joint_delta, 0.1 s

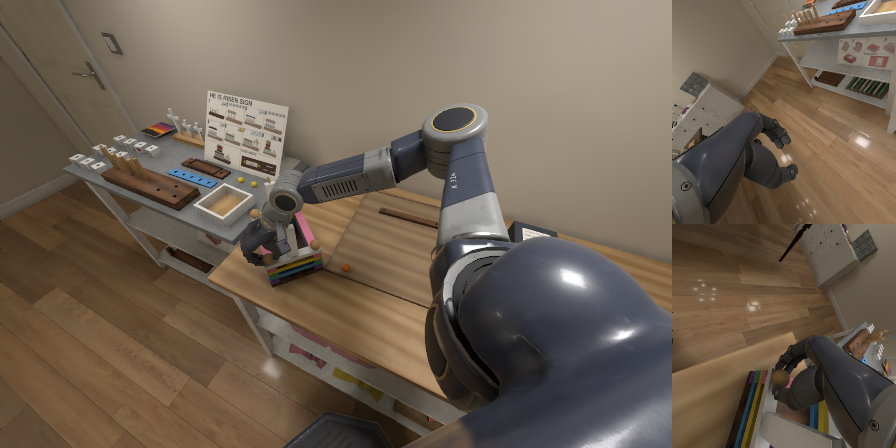R joints 39 97 -111 91 98 -39 -17, 518 -119 124, 5 -18 -98, 46 88 -13, 21, tips 14 29 124, 24 64 125, 6 66 126, -10 41 57, -21 40 52. L joints 87 55 -50 118 57 -101 12, 386 410 249, 0 0 -100, -99 -17 0, 32, tips 15 -23 124, 23 -70 125, 7 -70 125, -10 -40 66, -22 -39 59. Torso joints 612. Base. Head -34 46. Camera 100 -45 655, 57 -39 -72, -56 -83 0

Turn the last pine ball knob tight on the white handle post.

R479531468538348511820485t502512497i499494498m500493498r500502499l500501499 L501499500501499500500501t500500500m500500500r500500500l501500499 T501 B500500500
